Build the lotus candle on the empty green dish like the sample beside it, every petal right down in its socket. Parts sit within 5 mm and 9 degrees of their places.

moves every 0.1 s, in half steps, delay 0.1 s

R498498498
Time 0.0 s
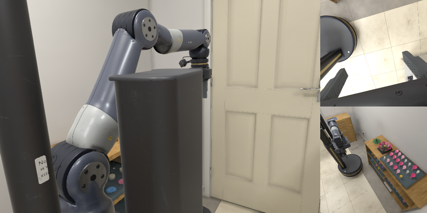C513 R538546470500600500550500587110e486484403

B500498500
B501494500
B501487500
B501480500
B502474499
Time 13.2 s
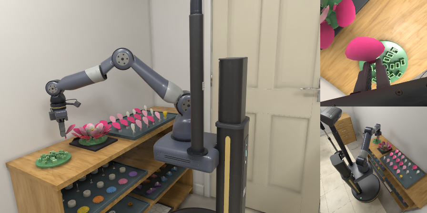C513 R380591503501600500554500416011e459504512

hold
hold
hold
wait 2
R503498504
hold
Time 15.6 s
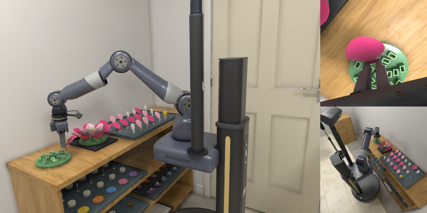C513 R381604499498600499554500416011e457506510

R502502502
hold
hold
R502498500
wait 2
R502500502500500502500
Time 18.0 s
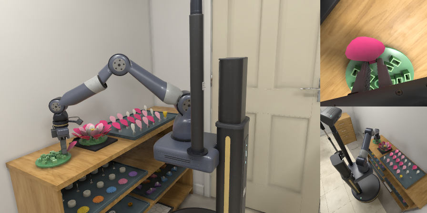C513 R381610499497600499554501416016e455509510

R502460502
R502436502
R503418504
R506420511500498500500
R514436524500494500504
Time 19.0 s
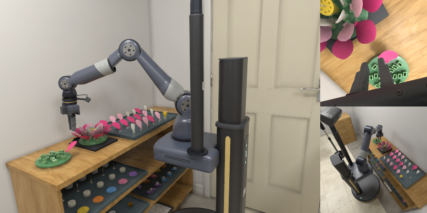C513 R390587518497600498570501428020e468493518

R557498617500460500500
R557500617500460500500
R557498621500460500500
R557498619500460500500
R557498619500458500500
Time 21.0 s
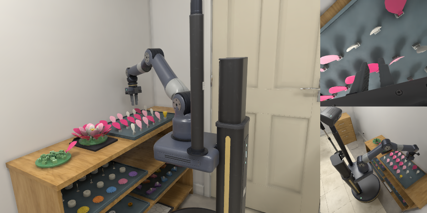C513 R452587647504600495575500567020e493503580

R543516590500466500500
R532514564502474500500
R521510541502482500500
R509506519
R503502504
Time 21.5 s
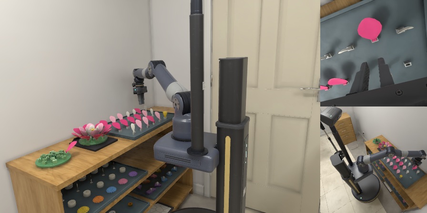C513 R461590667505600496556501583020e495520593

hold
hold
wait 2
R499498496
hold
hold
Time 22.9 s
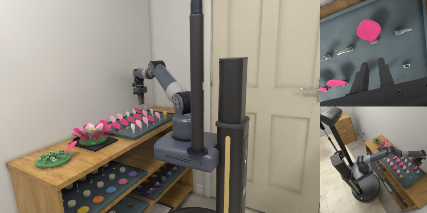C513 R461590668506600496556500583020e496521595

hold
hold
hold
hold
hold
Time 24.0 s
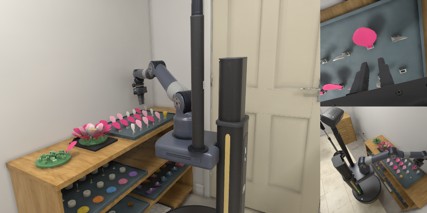C513 R460592671506600497553500585020e495520599

R502562498
R502562500
R502550498
R502536498
R502520498
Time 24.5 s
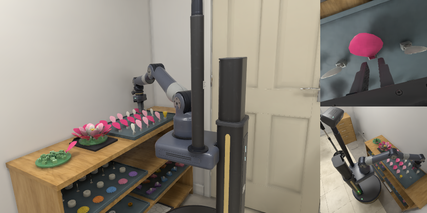C513 R459607670506600496553500585020e494525601

R502510500500500500489
hold
hold
R500498498502500500496
R500496498
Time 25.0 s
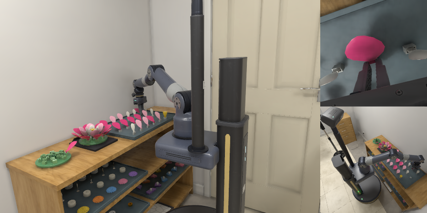C513 R459610670506600496553500585011e494527601

R500484498
R500468498
R502446500
R502428498
R496414488
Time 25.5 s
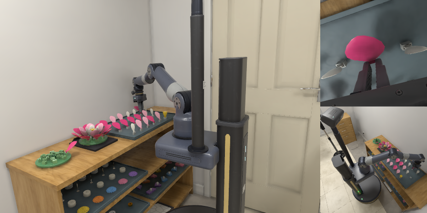C513 R459604670506600497553499585011e494524600

R488412474498502500500
R478430451498508500500
R466454428500514500500
R453474404502520502500
R446488387500524502500
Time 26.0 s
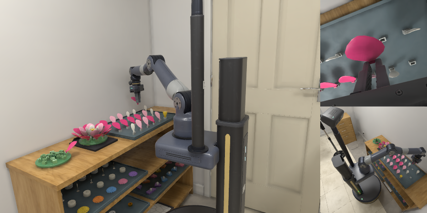C513 R454585661506600497557500582011e494510592

R443496379500526500500
R443498381500526500500
R443498381500524502500
R443498381500524502500
R443498381500526502500
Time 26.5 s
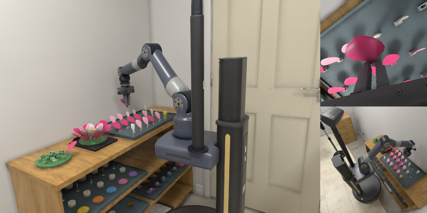C513 R436584626504600497576499565011e488493570

R441498382500526502500
R441496382500526502500
R443498383498524500500
R443498383500524500500
R443498385500526502500
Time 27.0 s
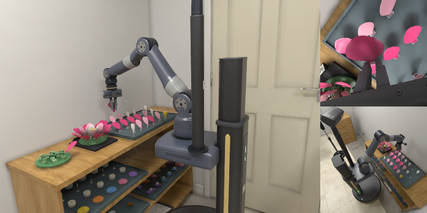C513 R419584594502600497590499545011e483489554

R443498383500526502500
R443498383500526502500
R443498383500524502500
R443498381500524500500
R441498382500526500500
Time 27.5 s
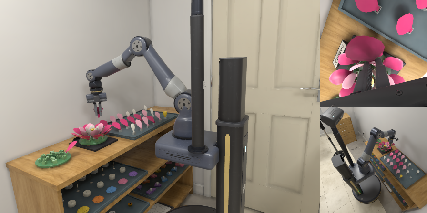C513 R405584565501600498597500524011e477489543

R443498385500526502500
R443498385500526502500
R441498384500526502500
R443504383500524500500
R446512387502524500500
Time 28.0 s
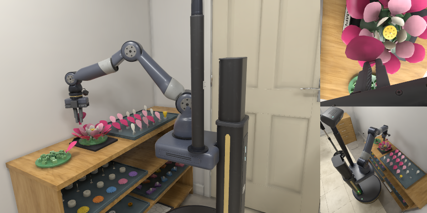C513 R386584530500600499600500498011e465498527

R449524397502524500500
R455534410500522502500
R470534436498516502500
R482526460498510502500
R493514481
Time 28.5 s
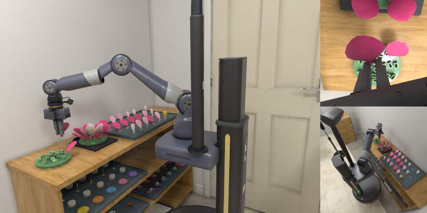C513 R374591507500600500598500480011e456510517

R499504496500502500500
R502498502
hold
hold
hold
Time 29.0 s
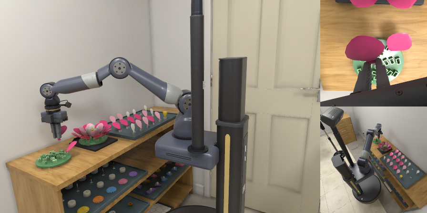C513 R373593505500600500597500477011e454513516

R505498503
hold
R505498503
hold
hold
hold
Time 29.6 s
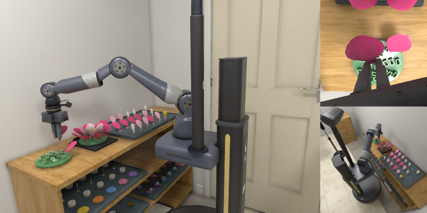C513 R374593505500600500597500478011e455512516

R502522500498500500500
R502544500496500503500
R502554502
R502546502
R502536500
R502520500
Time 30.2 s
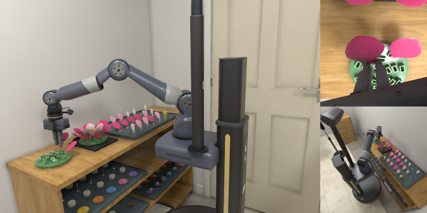C513 R374603505499600498597500478011e453515516

R502512500
R502512500
R502514502
R502516502
R502516502
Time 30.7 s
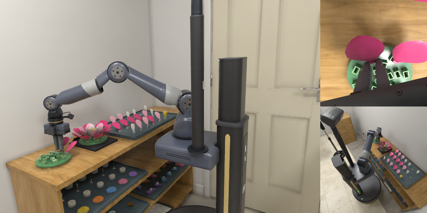C513 R373608505499600498597501478011e452517516

R502514502
R502510502
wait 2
R502502502
R502498502500500500510
R502498502500500500506
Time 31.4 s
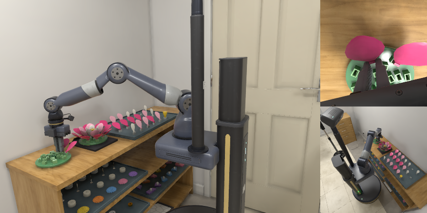C513 R373610505499600498597501478011e451518516

hold
hold
R502494502
R502480502
R502460500
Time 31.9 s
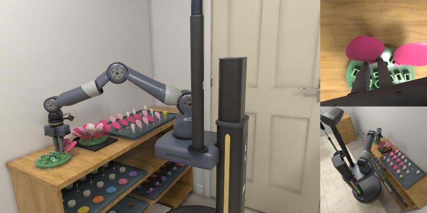C513 R373610505499600498597500478017e451518516

R502434500
R504418501
R510422511500498500500
R518436524500494500503
R533456543498486500500
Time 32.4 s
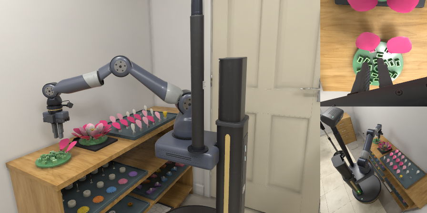C513 R375592507499600498598501479017e455511517

R550470561498478500500
R566484583498470500500
R578492599500462500500
R584496606500460500500
R581498605498460500500
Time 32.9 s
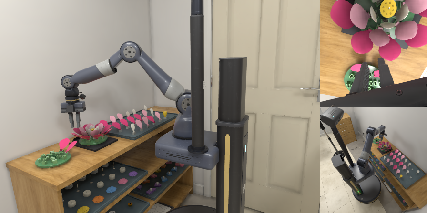C513 R391587527499600497600501505020e467495526

R581498605498458498500
R581498605500458498500
R583498604500460498500
R581498605500460500500
R581498605500458500500
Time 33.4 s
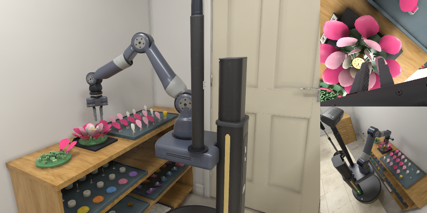C513 R413586556501600495591501542020e481485538

R581498605500458498500
R581502605500460498500
R579506605500460498500
R574512596500462498500
R561518579500466498500
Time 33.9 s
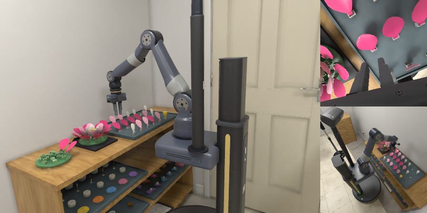C513 R437588586504600495566501575020e493481551

R546520558502474498500
R528516536502482500500
R515508518
hold
hold
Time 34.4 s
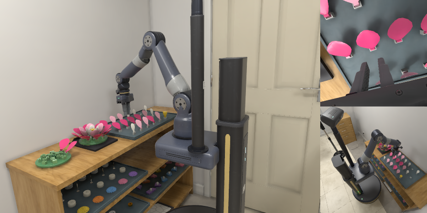C513 R444592596505600496554500584020e494482556

hold
hold
R500498500500498500500
R500500498
R500500498500500500500
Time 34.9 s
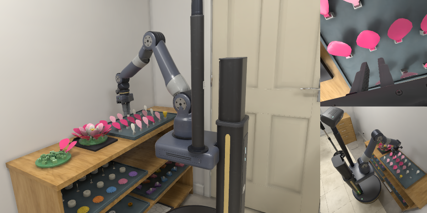C513 R444591595506600496554500584020e494482556

hold
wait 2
R506504497500498500500
R509514494
R508528497502498500500
R504542499
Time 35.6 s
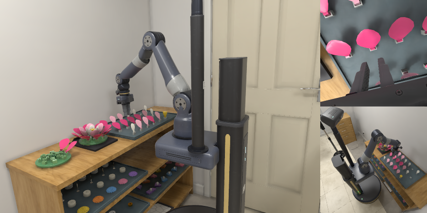C513 R445594595506600497553500585020e493483556

R502556500
R502562500
R502552500
R502536500500500500500
R502522500
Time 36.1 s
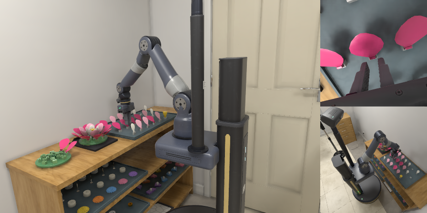C513 R445607595506600497553499585020e488488560

R502510500500500500489
hold
hold
R500498500500500500497
R500496500
R500486500500500500497
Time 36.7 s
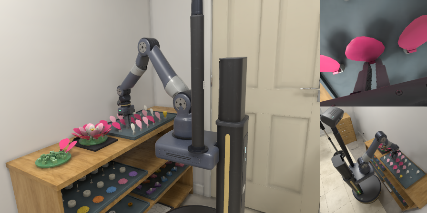C513 R445610595506600497553499585011e486489562

R500470500500500502497
R502448500
R502428498
R496414490500496500500
R488412478500492500500
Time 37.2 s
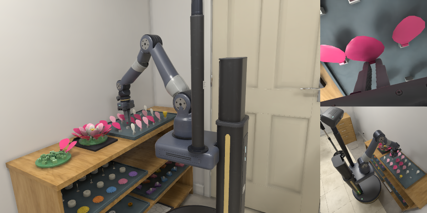C513 R445600595506600497553499585011e491485558

R477430459500476500500
R466456439500460500500
R453478418500444500500
R444490403500434502500
R441498398498430502500
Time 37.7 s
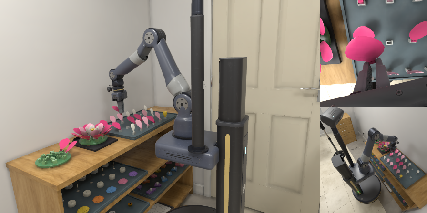C513 R436584581506600499525499597011e494479547

R441500398498430502500
R441500398498430502500
R441498398498430502500
R441498398498430502500
R439500398496430503500
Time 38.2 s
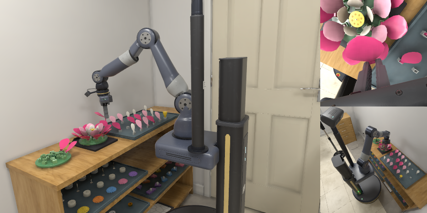C513 R420584553504600503460499592011e487481536

R441500398496430503500
R441500398498430502500
R441498398498432502500
R441498396496430501500
R441498398496430501500
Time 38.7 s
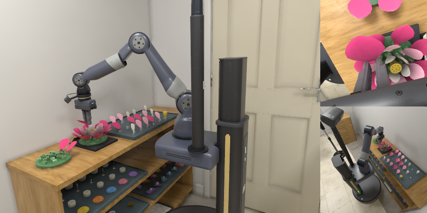C513 R402584525501600503411500546011e477487525

R442500400496430503500
R441504398498430502500
R441510398498430500500
R447524407498432500500
R455534422496440501500
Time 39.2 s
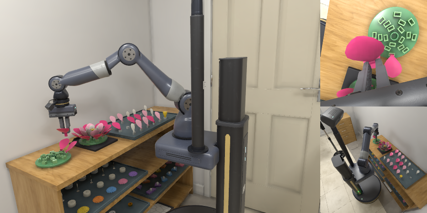C513 R385585496500600502402500482011e464500512

R469536442498454500500
R480528463498470500500
R493514483498486500500
R499504496
R502498502
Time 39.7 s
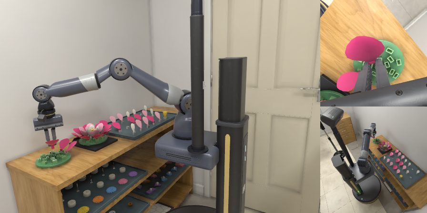C513 R377593482501600500415501447011e456514505

hold
hold
hold
hold
R505496503
hold
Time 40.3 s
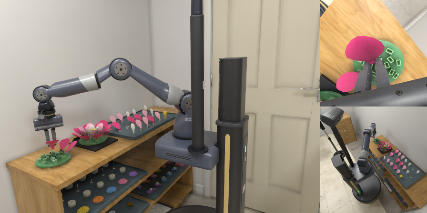C513 R377593482500600500415500447011e456513505

R502498502
hold
hold
R502520500500500502500
R500544498
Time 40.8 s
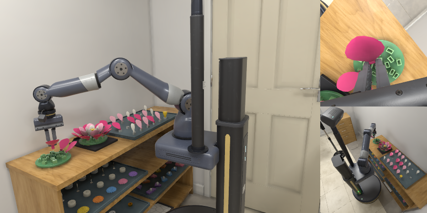C513 R377594483500600500415500447011e456513505

R500554498
R502548500
R502532502
R502518500
R502514500
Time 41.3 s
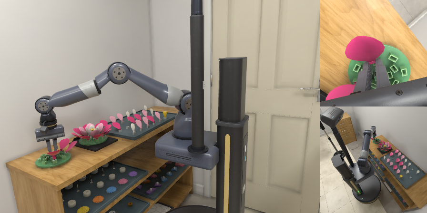C513 R377606482500600500415500447011e454518504

R502514500
R502514502
R502516502
R502516500
R502516500
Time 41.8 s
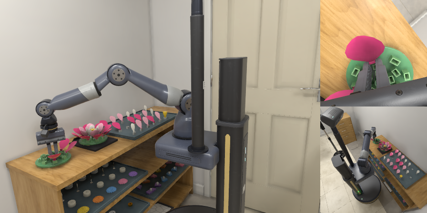C513 R377610482500600500415500447011e453520504

hold
hold
R502510502
R502512502
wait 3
R502506500
R502500500500500500505
R502498500
hold
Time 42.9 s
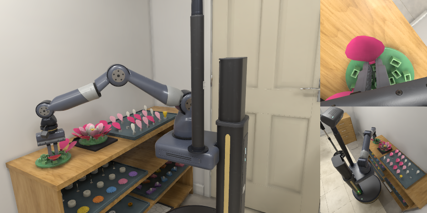C513 R377610482500600500415500447011e453520504

hold
R502496502
R502480502
R502460500
R502434500
R504418501
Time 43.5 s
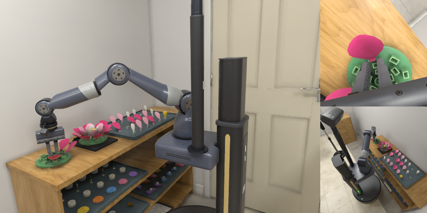C513 R377606482500600500415500447016e454518504

R512422510500502500500
R520438521500508500504
R535456541500520500500
R550470561502534500500
R568484582502546500500
